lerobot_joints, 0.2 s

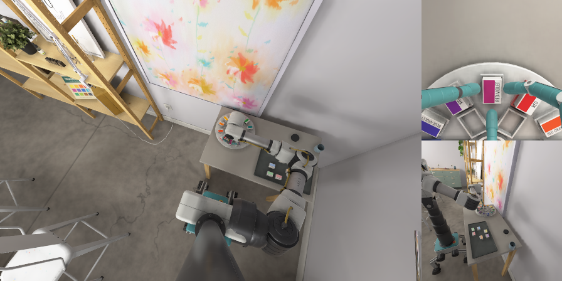R joints 63 23 -87 109 63 -90 31, 475 19 44, 0 0 -100, 59 81 0, 35, tips 0 -24 199, 21 12 200, -20 12 199. Torso joints 429. Base. Camera 37 12 1128, 34 11 -93, 31 -95 0
{"j1.pos": 62.6, "j2.pos": 23.4, "j3.pos": -87.5, "j4.pos": 109.2, "j5.pos": 62.6, "j6.pos": -90.3, "j7.pos": 31.1, "grip.pos": 20, "thumb_x.pos": 0.0, "thumb_y.pos": -23.9, "thumb_z.pos": 199.0, "index_x.pos": 20.9, "index_y.pos": 12.1, "index_z.pos": 199.5, "middle_x.pos": -20.4, "middle_y.pos": 12.0, "middle_z.pos": 199.5, "t1.pos": 429.3, "forward.pos": 0.0, "left.pos": 0.0, "turn_left.pos": 0.0}

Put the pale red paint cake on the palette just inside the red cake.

{"j1.pos": 63.5, "j2.pos": 26.0, "j3.pos": -87.4, "j4.pos": 112.3, "j5.pos": 63.9, "j6.pos": -90.6, "j7.pos": 26.5, "grip.pos": 20, "thumb_x.pos": 0.0, "thumb_y.pos": -23.6, "thumb_z.pos": 198.9, "index_x.pos": 20.3, "index_y.pos": 12.0, "index_z.pos": 199.4, "middle_x.pos": -20.4, "middle_y.pos": 11.9, "middle_z.pos": 199.3, "t1.pos": 429.3, "forward.pos": 0.0, "left.pos": 0.0, "turn_left.pos": 0.0}
